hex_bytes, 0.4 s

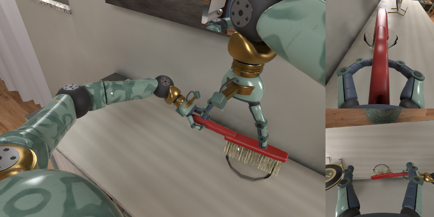R 108 242 265, 0 100 0, -76 0 65, 83, tips 0 -49 96, 0 49 97. L 136 457 510, 76 46 -45, -52 1 -86, 17, tips 0 15 85, 0 -13 85. Camera 553, 1 61 79, 100 -1 0

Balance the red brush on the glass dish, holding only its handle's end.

8008008008008008000008008008008008008007EC8058078007EB800F8B80088B86D8007418B4
